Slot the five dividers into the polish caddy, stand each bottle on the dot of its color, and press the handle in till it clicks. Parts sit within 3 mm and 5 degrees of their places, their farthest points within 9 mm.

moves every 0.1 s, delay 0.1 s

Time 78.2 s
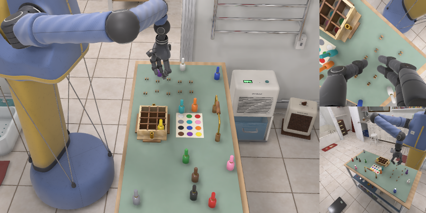C541 R503791658498600501448499585026t500475676i515524678m485523678e471669561

R498501557
R498502557
R498506554500500499500
R499510549e517509543
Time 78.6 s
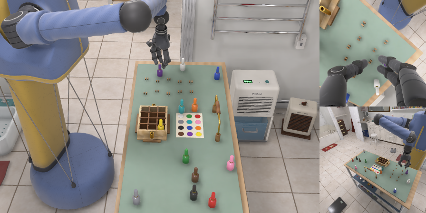C541 R502792678499600500448499585026t500475676i515524678m485523678e478670576

R499511534
R499510519
R499507507
hold
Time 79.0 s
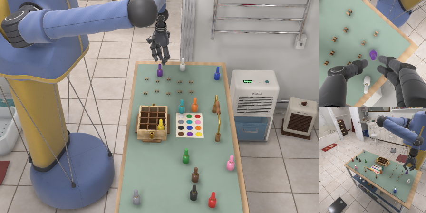C541 R502797691500600500448500585026t500475676i515524678m485523678e483674591

hold
hold
hold
hold
R499503501t500505500i500495500m500495500
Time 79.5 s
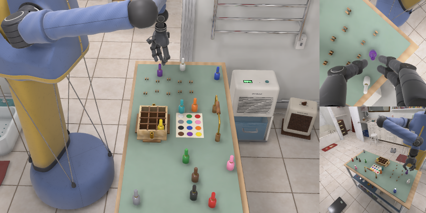C541 R502797691500600500448500585026t500475676i515524678m485523678e483674591

R499507501
R499513501t500505500i500495500m500495500
R500517501t500505500i500495500m500495500
R500516501t500505500i500495500m500495500
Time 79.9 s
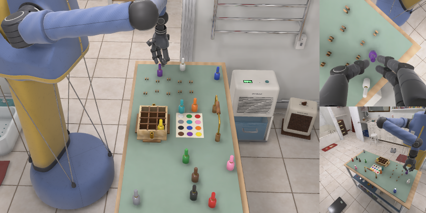C541 R502801690500600500448500585015t500481676i515519678m485518678e484676591

R499510501t500505500i500495500m500495500
R499504501t500502499i500498499m500498499
Rt500504498i500496498m500497498
Rt500507497i500494497m500496498
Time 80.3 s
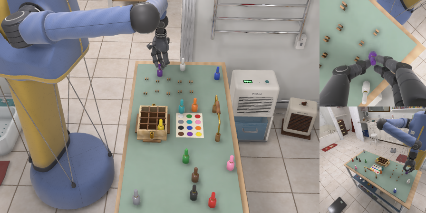C541 R502805690500600500448500585007t500485676i515515678m485513677e485680591

Rt500507497i500493497
R499498501m500497499
R499493499i500492498
R499487496
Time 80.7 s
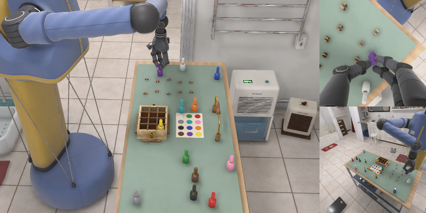C541 R502805690500600500447500585004t500486675i515516678m485510676e485680591

R498483483i500492497m500499500
R497481468m500499500e487487467
R495483455e482486456
R495486449500501501500e479488451
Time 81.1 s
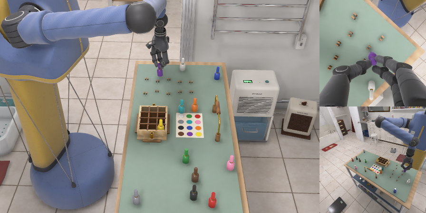C541 R501798678500600500448500585003t500486675i515515678m485509676e480674579

R495490447e478493450
R496491448500500501500e476495451
R495492448e474496452
R495493447500500501500e472497453
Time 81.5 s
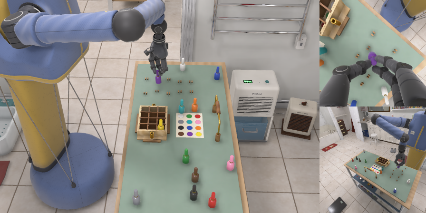C541 R500795658499600501448498585003t500486675i515515678m485508676e472671563

R495493447e471498455
R495494447499500501500e470498457
R495494447499500502500e469499459
R496493447e466499458
